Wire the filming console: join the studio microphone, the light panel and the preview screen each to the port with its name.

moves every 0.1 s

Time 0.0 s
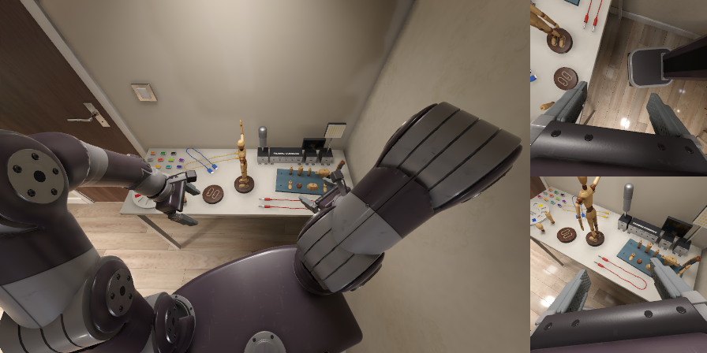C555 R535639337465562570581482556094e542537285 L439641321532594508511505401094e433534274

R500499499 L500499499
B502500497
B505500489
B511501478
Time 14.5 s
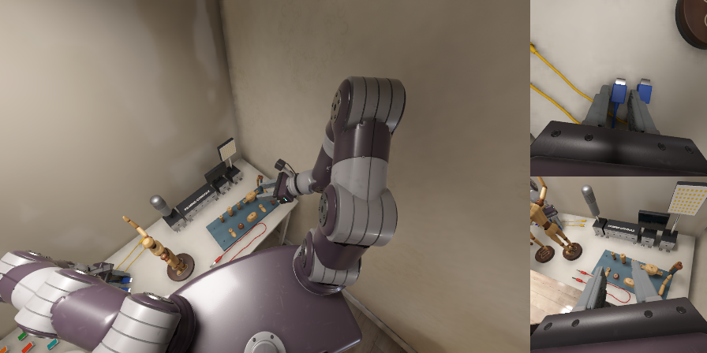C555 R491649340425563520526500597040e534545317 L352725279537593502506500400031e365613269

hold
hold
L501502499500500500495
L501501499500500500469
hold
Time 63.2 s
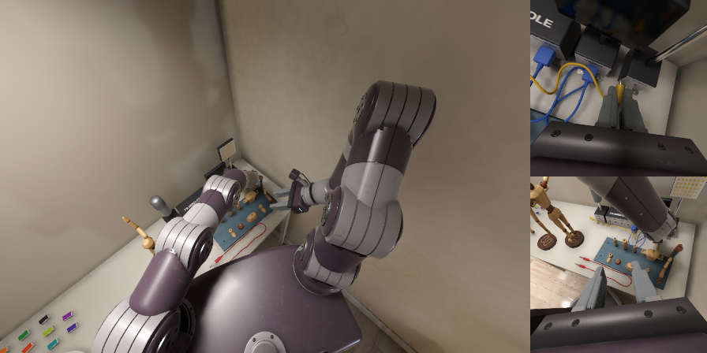C555 R502651332427566519525500597040e542544312 L458711393464580548556478580011e465615319

L518521517500516488500
L509516510501509493500
L501508505
L497502503
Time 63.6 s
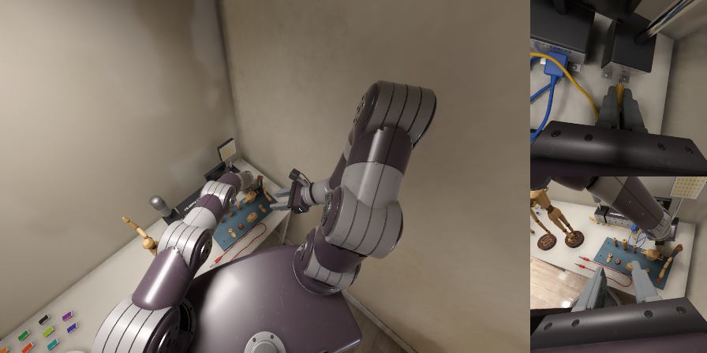C555 R503651332427566519525500597040e542545311 L462719398481584551564471571011e461623319

L498499502
hold
hold
L499498499
hold
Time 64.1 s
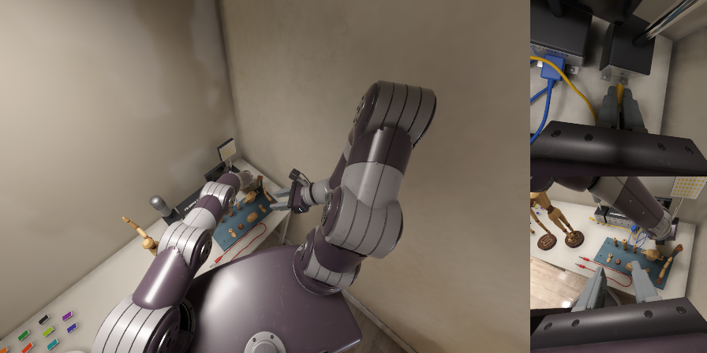C555 R503651332427566519525500597040e542545312 L462719399481584552564471571011e461623320

hold
R498499498 L499499498
L498499498
hold
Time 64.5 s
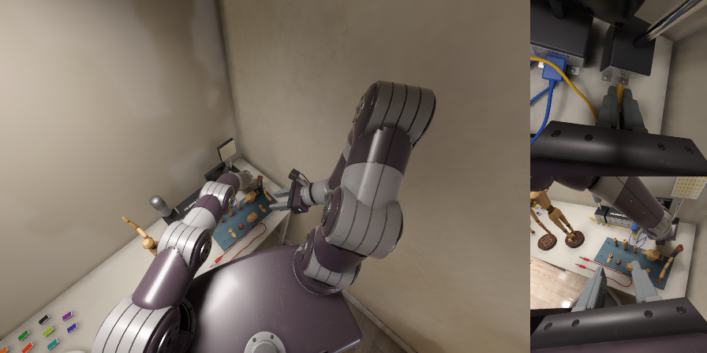C555 R502651332427566519525500597040e542545311 L461719399481584552564471571011e461623320

R499499499
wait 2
L499498500
L499499502
L498499502
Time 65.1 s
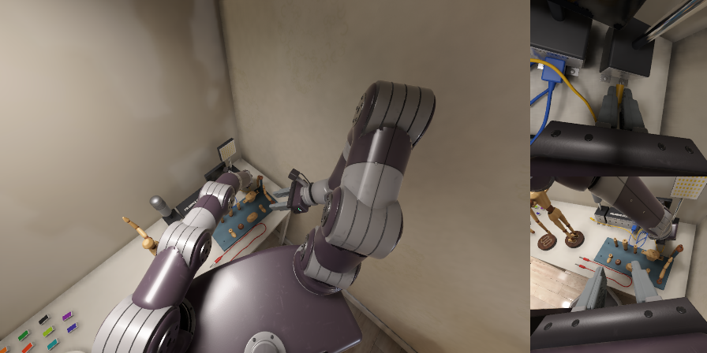C555 R502651332427566519525500597040e542544312 L461719400481584551564471571011e460624320

L497499502
L496498502
L496499502
L496499502
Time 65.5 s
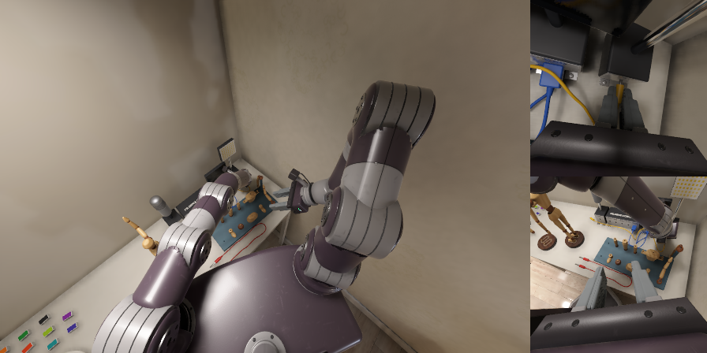C555 R502651332427566519525500597040e542544311 L460719401481584551565471571011e460625320

L496499502
L496499502
L497499501
hold
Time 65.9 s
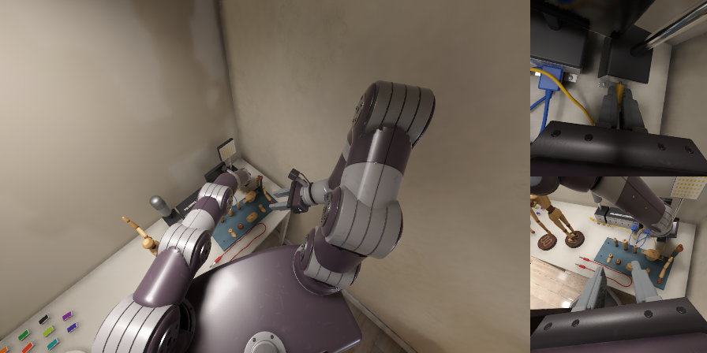C555 R502651332427566519525500597040e542545312 L459719402482584551565471571011e459625320

hold
L495499503
L493499505
L491499507
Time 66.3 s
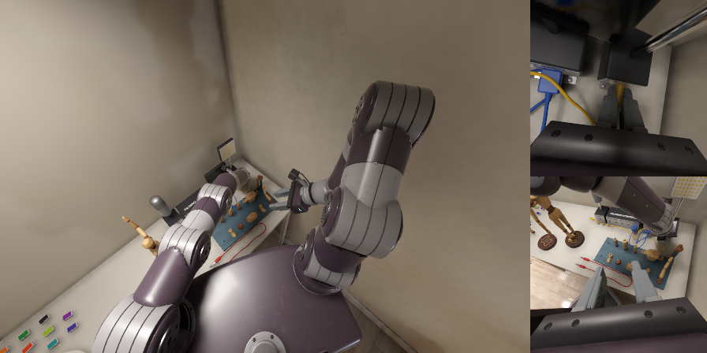C555 R502651332427566519525500597040e541544312 L458719403482584551565471571011e458626321

L491499507
L492499506
hold
L492499506
hold
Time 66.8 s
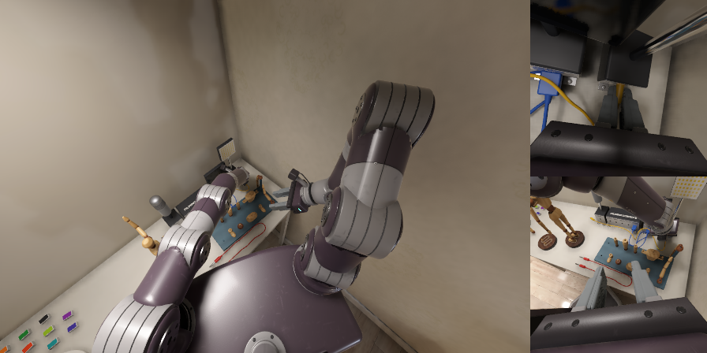C555 R502651332427565519525500597040e541544313 L457719403483585551565471571011e457627321

hold
L496499502
L500499498
L501499498
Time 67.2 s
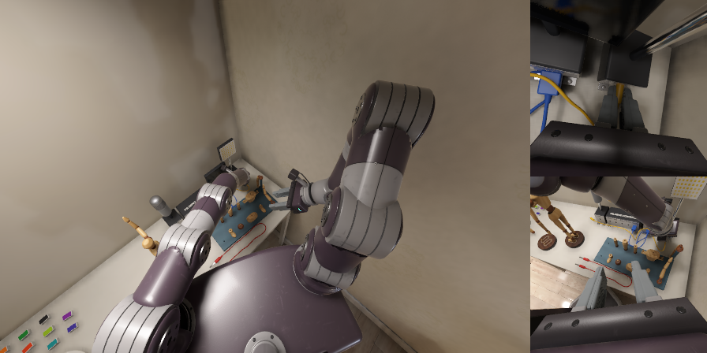C555 R502651332427566519525500597040e542544311 L458719402482584552565471570011e458626320

hold
L500498498500500500500
hold
hold
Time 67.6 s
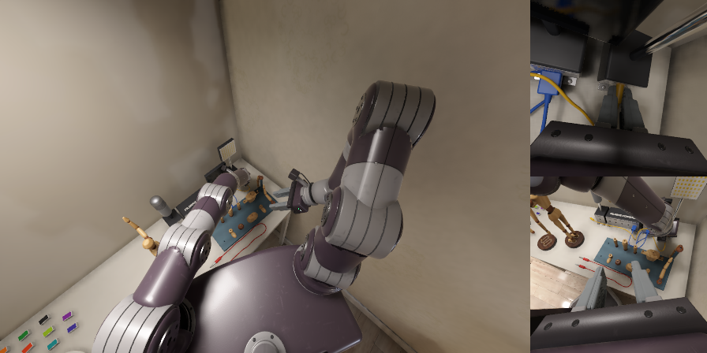C555 R502651332427566519525500597040e542544311 L459719402481584551565471571011e459626320

hold
L499499499500500500512
hold
hold
hold
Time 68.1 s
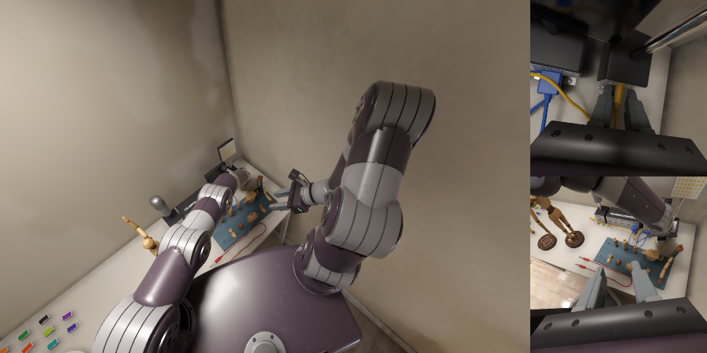C555 R502651332427566519525500597040e542544312 L458719402481584551565471571023e459626320

L499497498
L499490495
L500481491500501501500
L501471483498502503500
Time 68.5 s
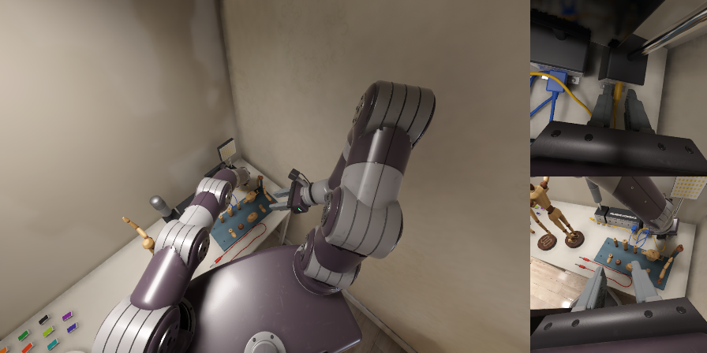C555 R502651332427566519525500597040e542545311 L459714400481584551566472570023e459620321

L501463474495502505505
L502455467493504508500
L501449461491505511505
L495446460492508511500
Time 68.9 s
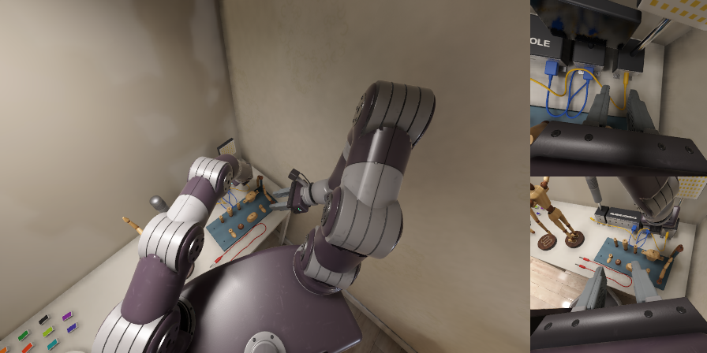C555 R502651332427566519525500597040e542545311 L459695387474585545573487567029e463595319

L488445463493511509500
L479445468496513507500
Re500500499 L473446471498515505500e480440477
L469447472499516504500
